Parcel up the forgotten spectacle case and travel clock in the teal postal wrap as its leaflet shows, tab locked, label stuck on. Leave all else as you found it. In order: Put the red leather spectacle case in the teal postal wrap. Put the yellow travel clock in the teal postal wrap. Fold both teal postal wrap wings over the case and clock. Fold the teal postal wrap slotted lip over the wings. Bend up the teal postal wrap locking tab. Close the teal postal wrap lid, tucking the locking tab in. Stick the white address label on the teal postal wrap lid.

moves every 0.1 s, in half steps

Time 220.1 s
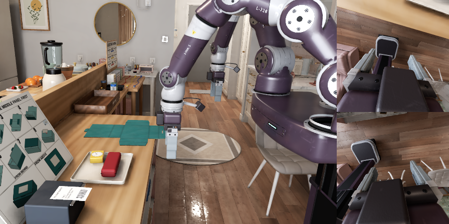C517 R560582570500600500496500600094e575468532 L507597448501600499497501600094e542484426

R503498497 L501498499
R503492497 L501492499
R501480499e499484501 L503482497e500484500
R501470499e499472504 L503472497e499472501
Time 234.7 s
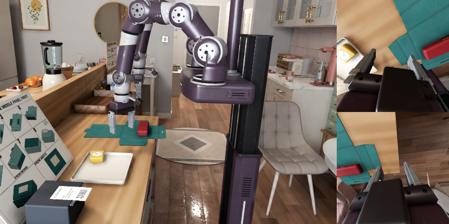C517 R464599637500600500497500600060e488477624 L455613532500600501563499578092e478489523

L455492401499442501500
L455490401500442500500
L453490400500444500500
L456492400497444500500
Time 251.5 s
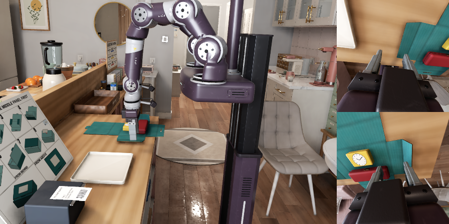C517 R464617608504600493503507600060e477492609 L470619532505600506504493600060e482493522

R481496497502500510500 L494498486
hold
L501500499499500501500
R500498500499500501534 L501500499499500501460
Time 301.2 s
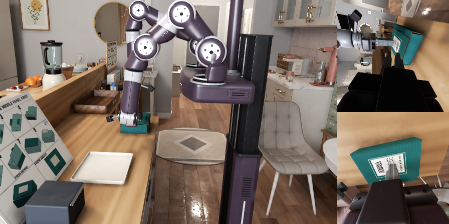C517 R463613593500600501501499600000e469486593 L467602559500527596500596473012e485519501

R501516484 L512458446
R498518496 L507464471
R500512500 L504478490
R501506501
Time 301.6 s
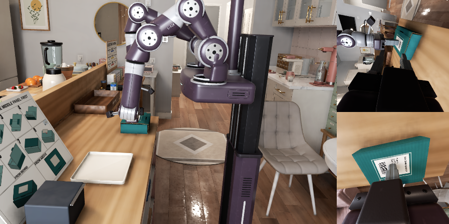C517 R463615591499600501501499600000e468488591 L469595550500528596500596472045e486512495

R501496501
R501484499
R502480483
R504488469
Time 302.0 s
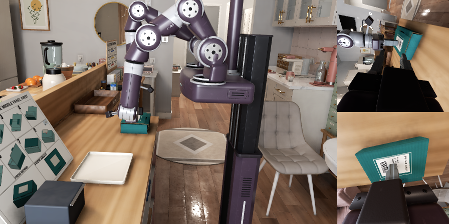C517 R462613589500600500501500600000e470486590 L468595551501527596500596473045e486512495

R504500466
R502508474
R499516486
R498518496
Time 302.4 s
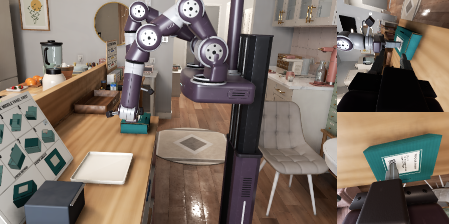C517 R463615584500600501501499600000e469488585 L469595550501527596500596473045e486512495

R500512500
hold
hold
hold
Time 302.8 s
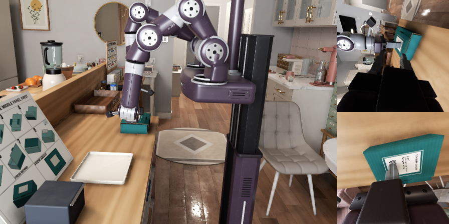C517 R463615584499600501501499600000e469488585 L469595550501527596500596473045e486512495

hold
hold
L500498503
hold
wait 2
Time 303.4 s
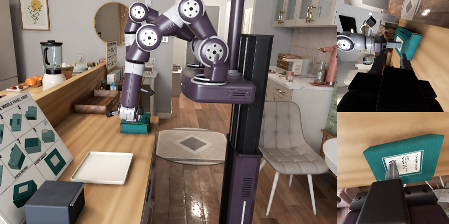C517 R463615584499600501501499600000e469488585 L469595551501527596500596473045e486512495

R500484503499500504500
R500456506500500508540
R499434521500500511540
R499426540499500513540
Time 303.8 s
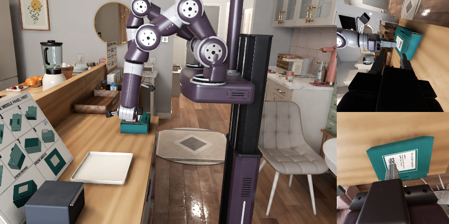C517 R462607586494600501501500600000e473480587 L468595551501527596500596473045e486512495

R495426553499500513540
R494436557500500511540
R495450547500500508517
R497466533500500506500
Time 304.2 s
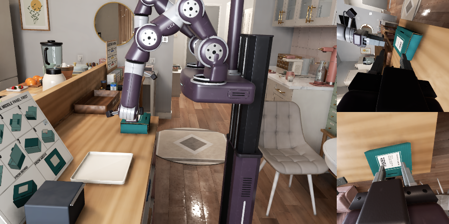C517 R461594596485599500501500600045e482468596 L469595551501527596500596473045e486512495

R498480517
hold
hold
hold
